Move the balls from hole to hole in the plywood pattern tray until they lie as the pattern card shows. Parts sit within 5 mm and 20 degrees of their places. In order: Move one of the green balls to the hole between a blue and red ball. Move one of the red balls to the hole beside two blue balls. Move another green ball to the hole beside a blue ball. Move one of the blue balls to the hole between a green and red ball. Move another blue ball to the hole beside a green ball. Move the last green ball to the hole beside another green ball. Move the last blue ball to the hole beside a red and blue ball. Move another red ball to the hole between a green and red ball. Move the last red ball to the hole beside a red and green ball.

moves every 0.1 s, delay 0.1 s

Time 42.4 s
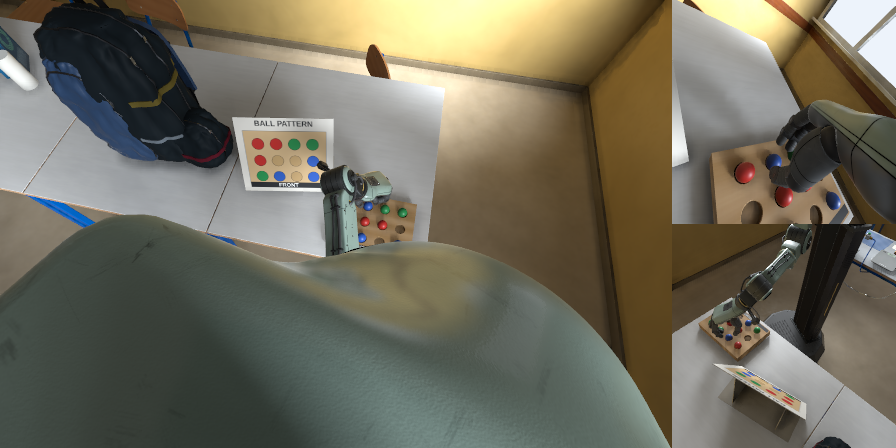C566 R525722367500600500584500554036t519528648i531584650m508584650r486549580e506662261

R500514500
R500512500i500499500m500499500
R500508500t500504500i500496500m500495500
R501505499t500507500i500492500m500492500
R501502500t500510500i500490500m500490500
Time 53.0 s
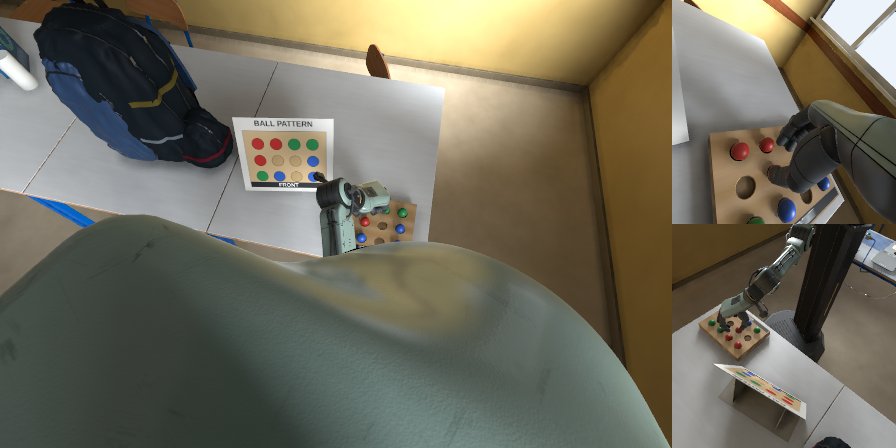C566 R522720355501600500584499554036t520528648i531583650m508584650r486548580e506664250

R498503493
hold
R500501500
hold
hold
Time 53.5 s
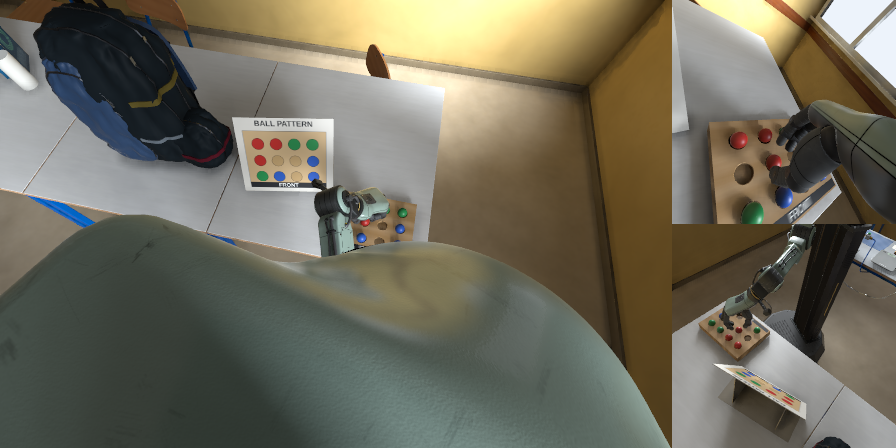C566 R522721353500600500584500554036t520528648i531583650m508584650r486548580e507664247

hold
R500507500
R500514500
R500514500
R500511500i500499500m500497499
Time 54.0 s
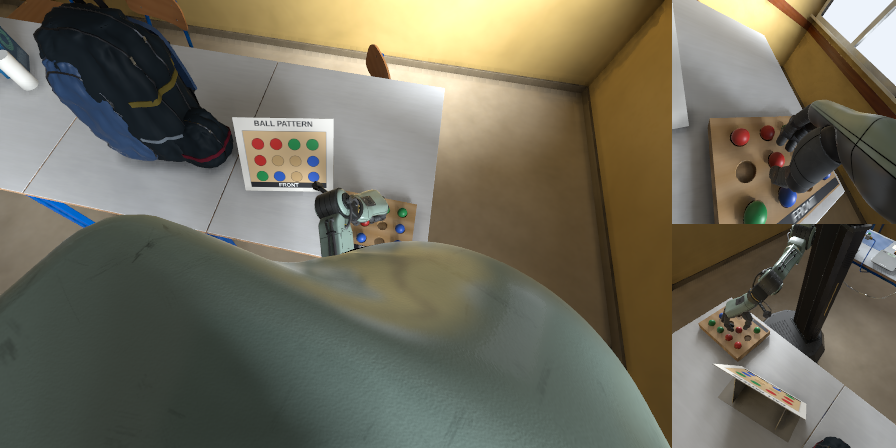C566 R522725353500600500584500554036t520528648i531583650m508584650r486548580e507664248

R500508500t500503500i500496500m500494499
R500505499t500507501i500492501m500491500
R500502500t500510500i500490500m500490500
Rt500510500i500495500m500496500
Rt500499500i500495500m500499500
